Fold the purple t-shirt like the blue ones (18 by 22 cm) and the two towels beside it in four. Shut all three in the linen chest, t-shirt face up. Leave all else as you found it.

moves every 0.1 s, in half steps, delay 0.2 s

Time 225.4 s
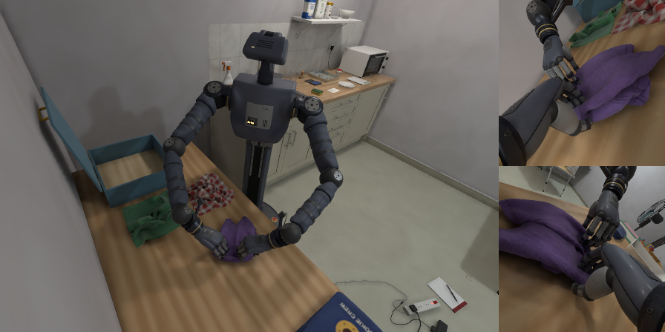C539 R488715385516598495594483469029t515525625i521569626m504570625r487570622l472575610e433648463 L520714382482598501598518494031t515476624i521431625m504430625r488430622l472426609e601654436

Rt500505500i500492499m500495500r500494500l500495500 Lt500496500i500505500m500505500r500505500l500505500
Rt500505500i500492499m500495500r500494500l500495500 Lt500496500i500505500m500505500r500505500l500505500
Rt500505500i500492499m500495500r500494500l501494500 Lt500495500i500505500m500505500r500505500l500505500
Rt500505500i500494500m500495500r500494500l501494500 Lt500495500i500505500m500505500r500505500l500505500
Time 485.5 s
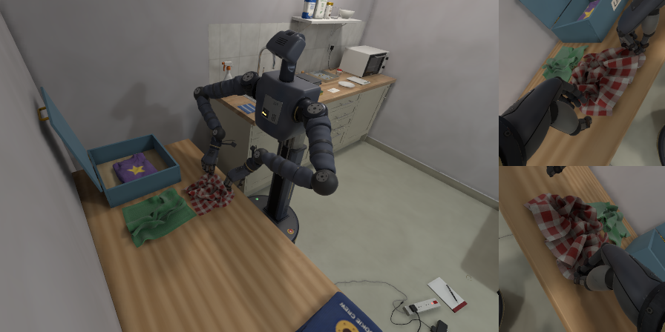C539 R467716506498600497463496407000t515539626i521548625m503550627r487547621l473549610e441641598 L501699463497600499599503514028t515474624i521432625m504432625r487431622l472429609e582636408

Rt507548471i497476486m502485491
hold
Rt507545473
Ri496475486
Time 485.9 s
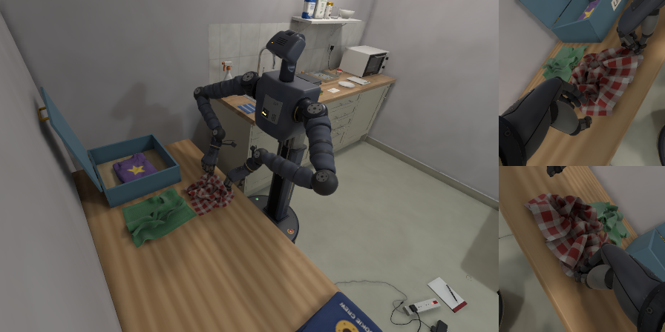C539 R467717506498600497463496407000t514545625i522549625m504549626r487547621l473549610e441641598 L501699463497600499599503514028t515474624i521432625m504432625r487431622l472429609e582636408

hold
hold
R498500501
R497492503
R495478504
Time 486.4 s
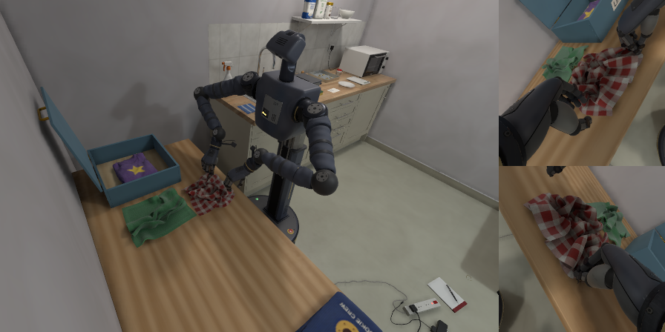C539 R467716506498600497463496407000t513548624i522549625m504551627r487547621l473549610e441641598 L501699463497600499599503514028t515474624i521432625m504432625r487431622l472429609e582636408

R494464508t508539475
R491460513m502482490
R487464519
R481472524
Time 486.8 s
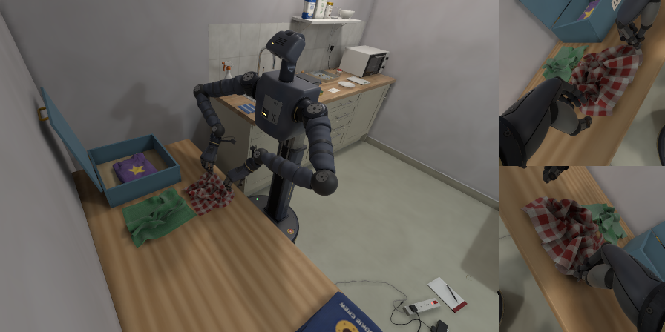C539 R466711508498600497463496407000t513549623i522549625m504552628r487547621l473549610e441639600 L501699463497600500599503514028t515474624i521432625m504432625r487431622l472429609e582636408

R475480527499498498500
R472486529499496498500
R472490532500496500500
R472494532502496499500t508534477m502485491
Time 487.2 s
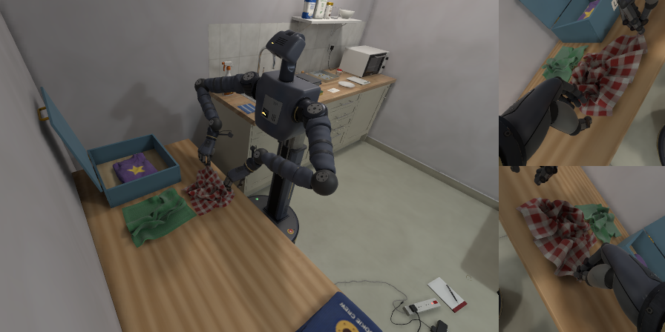C539 R461705514499600496464496407000t512553622i522547625m503549627r487547621l473549610e442631610 L501699463497600500599503514028t515474624i521432625m504432625r487431622l472429609e582636408

R471494531500496500500
R471496531500496500500
R471500533t501489503i499503501m500502499r500504500l500503500
R471500533500498500500t501488503l500504500
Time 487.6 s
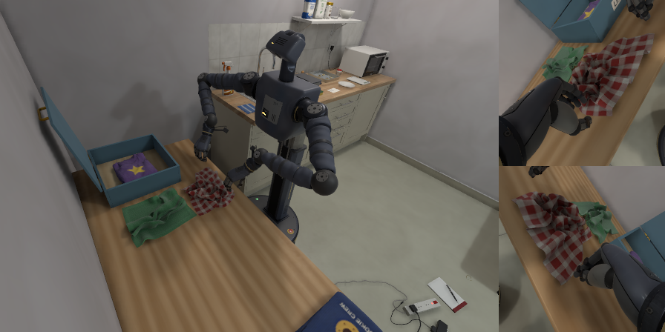C539 R454704521499600497467496406000t514555621i522548625m504548626r487547621l473549610e445625618 L501699463497600500599503514028t515474624i521432625m504432625r487431622l472429609e582636408

R472500532500496500500
R475500529500496500500t502496501i499497499m501499498
R475500527t502504498i499494498m501497498
R481500521500498500500t501502498i500495498
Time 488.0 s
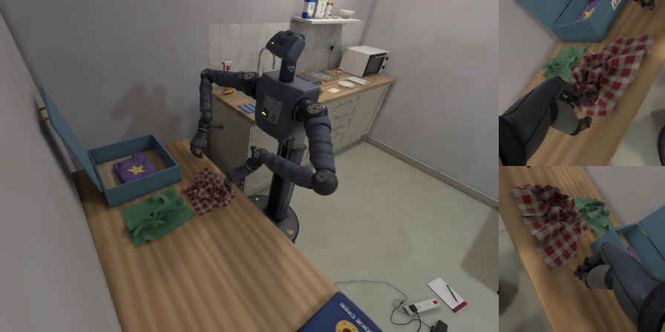C539 R449704527499600496469496405000t513552621i522550625m503550626r487551621l473553610e448622624 L501699463497600500599503514028t515474624i521432625m504432625r487431622l472429609e582636408

R488500516t500494501i501500500m500499500
R492500509t499491501i501502500m500501500
Rt498492501i501503501
Rt498494501m500501500
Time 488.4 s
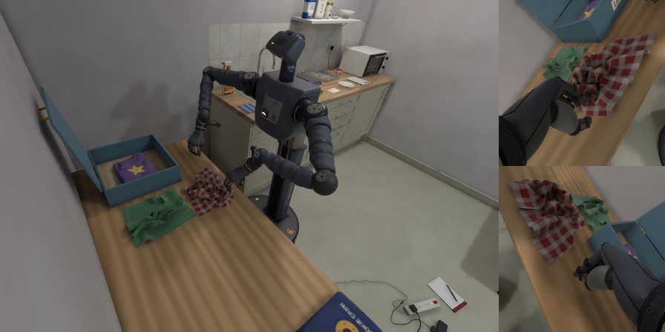C539 R445704532499600496470496405000t514551620i523548625m503549626r487551621l473553610e451619628 L501699463497600499599503514028t515474624i521432625m504432625r487431622l472429609e582636408

Rt498495501i502503501
Rt497495501m499501501
R503500495500498500500t497491501i503506502m499504501r500503501l499502500
R509500487501496502500t496481502i502515503m499513502r500510501l499509500
R514500477501494502500t496471502i503523505m498520502r500520501l499518500e482502476
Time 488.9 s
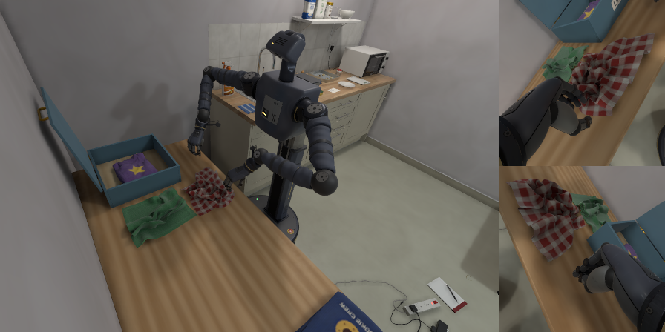C539 R445704531499600496471496404000t514550619i524548625m503549625r487551621l473553610e451619628 L501699463497600499599503514028t515474624i521432625m504432625r487431622l472429609e582636408

R521500466502490499500t498474502i501521503m500516500r501516500l500518500e477504470
R523500462502488499500t501485501i501516501m501513499r501509499l501511500e478512469
R524504463502488499500t502494501i499509499m501507499r500506499l501506499e477510464
R524504463500488500500t502499501i498506498m501504499
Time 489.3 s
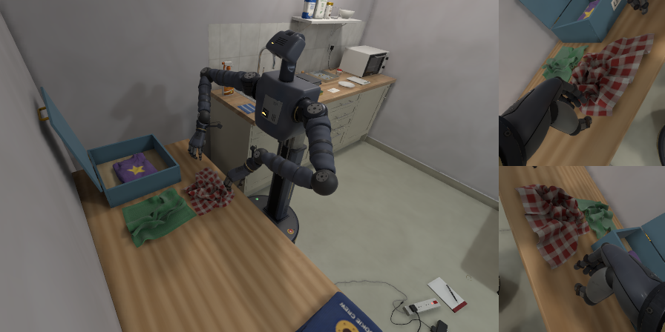C539 R449704526499600497476497403030t510523621i526567629m502568626r487569622l472571610e448620623 L501699463497600499599503514028t515474624i521432625m504432625r487431622l472429609e582636408

R524504463500486500500t502500502m501501500r500503500
R524512466502488499500t502501501i497501498m501500500l500501500
R522520470
R517526477500498500500i498499499
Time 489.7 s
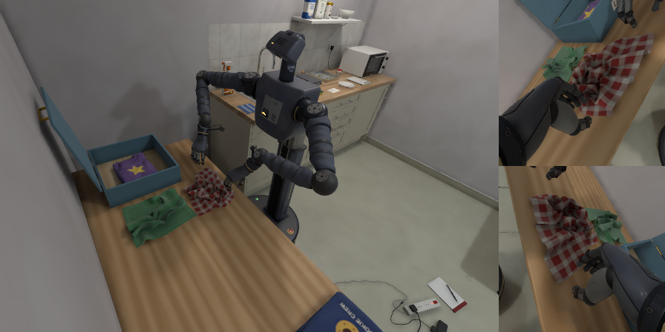C539 R455705517500600498487498401038t513520623i524574627m503573626r488573621l472575609e442623613 L501699463497600499599503514028t515474624i521432625m504432625r487431622l472429609e582636408

R511530485t501501501
R508526491
R506518495t501501501i499500499
R503510497
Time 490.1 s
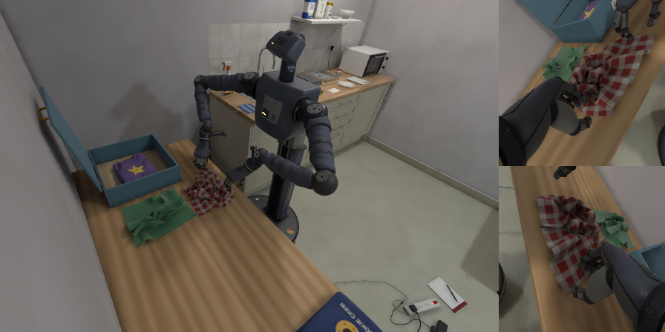C539 R457711513500600499488499401037t514520624i522573626m504573626r488573621l472575609e441627608 L501699463497600500599503514028t515474624i521432625m504432625r487431622l472429609e582636408

R502504499
hold
hold
R498502501
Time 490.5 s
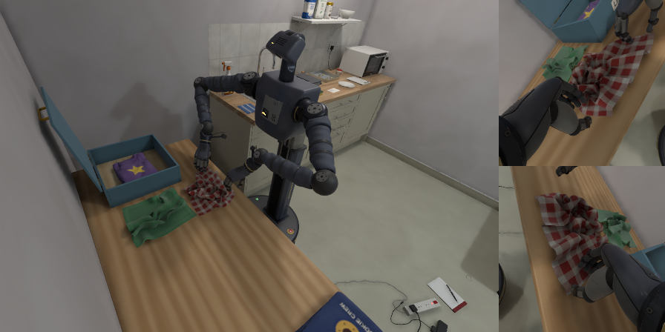C539 R458713513500600498488498401036t515521624i521573625m504573626r488573621l472575609e441630607 L501699463497600500599503514028t515474624i521432625m504432625r487431622l472429609e582636408

R500508503
R500516503
R501520502
R501518502
R501510502
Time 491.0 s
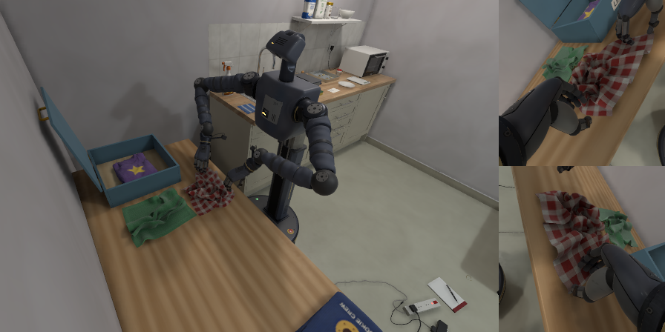C539 R458716513500600498488498401036t515521624i521573625m504573626r488573621l472575609e441631607 L501699463497600500599503514028t515474624i521432625m504432625r487431622l472429609e582636408

hold
Rt501500500
R498504501
Rt501504500i500496500m500495499r500496500l500496500
Rm500494500r500495500l500495500
Rt500505500i500495500l500495500
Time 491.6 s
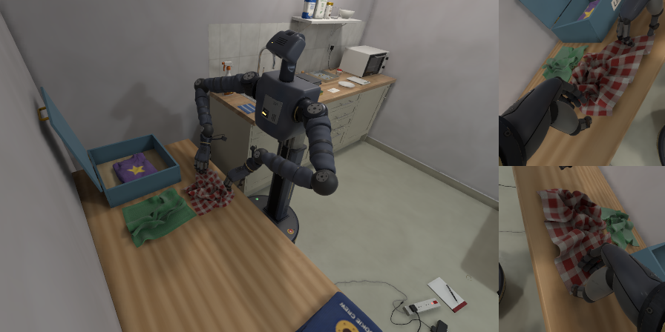C539 R458717513500600498488498401036t515521624i521573625m504573626r488573621l472575609e441632607 L501699463497600499599503514028t515474624i521432625m504432625r487431622l472429609e582636408

Rt500504500i500495500m500495500r500495500l500495500
Rt500504500i500495500m500495500r500495500l500495500
Rt500504500i500495500m500495500l500495500
Rt500504500i500495500m500495500r500495500l500495500
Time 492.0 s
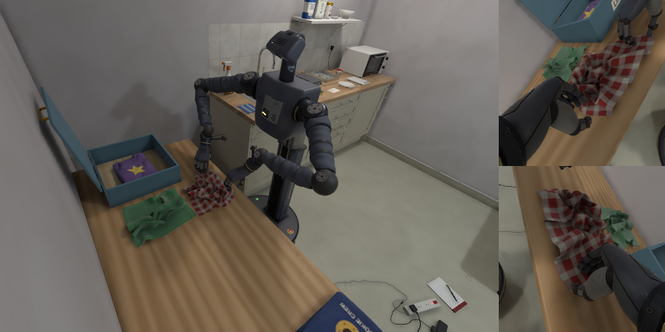C539 R458717513500600498488498401027t515525624i521567625m504567625r488568621l472569609e441632607 L501699463497600499599503514028t515474624i521432625m504432625r487431622l472429609e582636408

Rt500505500i500495500m500495500r500495500l500495500
Rt500505500i500495500m500495500l500495500
Rt500505500i500495500m500495500r500495500l500495500
Rt500505500i500495500m500494500r500495500l501495500
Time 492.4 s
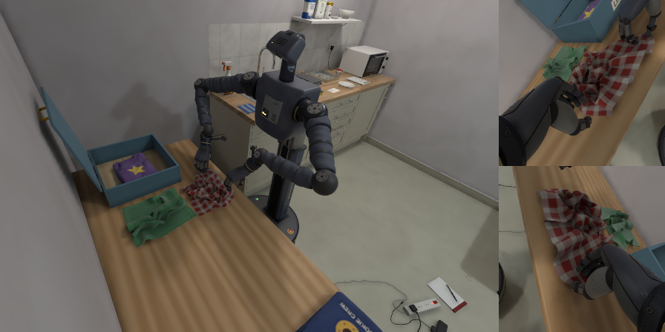C539 R458717513500600498488498401015t515529624i521560625m504560626r488561621l472562609e441632607 L501699463497600499599503514028t515474624i521432625m504432625r487431622l472429609e582636408

Rt500505500i500495500m500494500r500495500l501495500
Rt500505500i500495500m500494500r500495500l500495500
Rt500505500i500494500m500494500r500495500l500495500
Rt500505500i500494499m500494500r500495500l500495500
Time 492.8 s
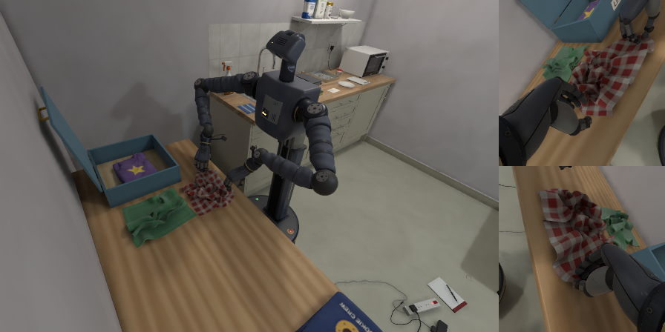C539 R458717513500600498488498401003t515535624i521554626m504553626r488555622l473556609e441632607 L501699463497600499599503514028t515474624i521432625m504432625r487431622l472429609e582636408

Rt500506500i500494499r500495500l500495500
Rt500507499r500496500
Rt502519493i499489496m501494497
Rt504535483i498481491m502490494
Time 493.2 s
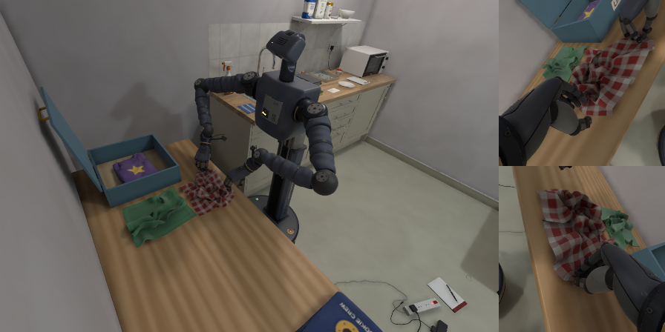C539 R458716513500600498488498401000t515537626i521551626m503548626r488549622l472550609e441632607 L501699463497600499599503514028t515474624i521432625m504432625r487431622l472429609e582636408

Rt507546472i497474486m502486491
hold
R501506502
Rm501488493
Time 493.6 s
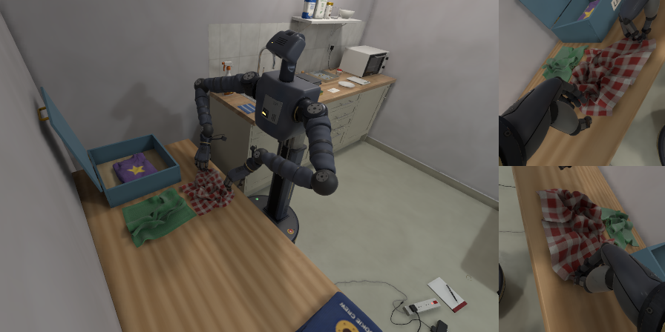C539 R458716513500600498488498401000t516539625i521550625m506548626r488547622l472549609e441632607 L501699463497600499599503514028t515474624i521432625m504432625r487431622l472429609e582636408

hold
hold
R498496501t506542474
R498484501
R497472503
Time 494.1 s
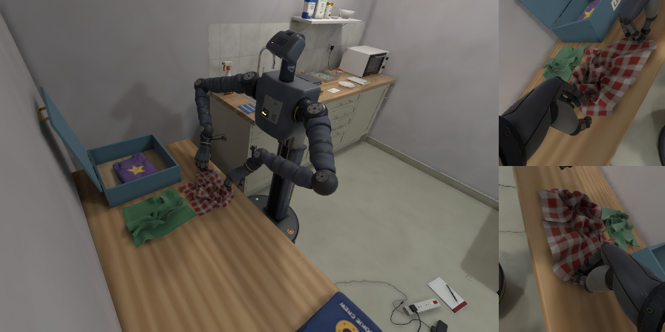C539 R458717513500600498488498401000t516541624i521550626m504545625r488547622l472549609e441632607 L501699463497600499599503514028t515474624i521432625m504432625r487431622l472429609e582636408

R494464505
R489462509
R488464513
R483472520
